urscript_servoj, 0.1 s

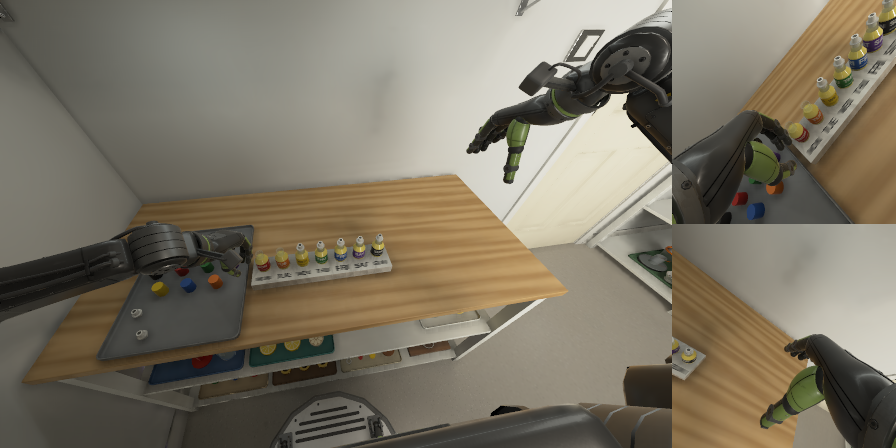R joints 99 76 -68 104 -98 86 -153, 468 -392 1120, 0 0 -100, 100 0 0, 96, tips 15 -12 123, 21 106 124, 4 106 125, -13 107 122, -28 104 102. L joints 83 59 -94 125 51 -60 57, 450 171 895, 1 0 -100, -94 34 -1, 22, tips 15 -28 124, 24 -65 125, 6 -65 125, -10 -41 65, -22 -39 60. Torso joints 389. Base. Camera 102 -13 1360, 69 -11 -71, -15 -99 0
servoj([1.7341, 1.3192, -1.1929, 1.8078, -1.7032, 1.5075, -2.6700]) # right
rq_move(0) # right
set_thumb([0.015, -0.012, 0.123]) # right
set_index([0.021, 0.106, 0.124]) # right
set_middle([0.004, 0.106, 0.125]) # right
set_ring([-0.013, 0.107, 0.122]) # right
set_little([-0.028, 0.104, 0.102]) # right
servoj([1.4532, 1.0299, -1.6460, 2.1789, 0.8824, -1.0424, 0.9869]) # left
rq_move(196) # left
set_thumb([0.015, -0.028, 0.124]) # left
set_index([0.024, -0.065, 0.125]) # left
set_middle([0.006, -0.065, 0.125]) # left
set_ring([-0.010, -0.041, 0.065]) # left
set_little([-0.022, -0.039, 0.060]) # left
set_torso([0.389])
set_base([0.000, 0.000, 0.0000])

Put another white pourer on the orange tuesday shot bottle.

servoj([1.7344, 1.3182, -1.1930, 1.8074, -1.7040, 1.5087, -2.6697]) # right
servoj([1.4242, 1.2100, -1.6556, 2.2227, 0.9077, -0.9592, 0.8644]) # left
rq_move(195) # left
set_little([-0.021, -0.039, 0.059]) # left
set_base([0.000, 0.000, 0.0001])
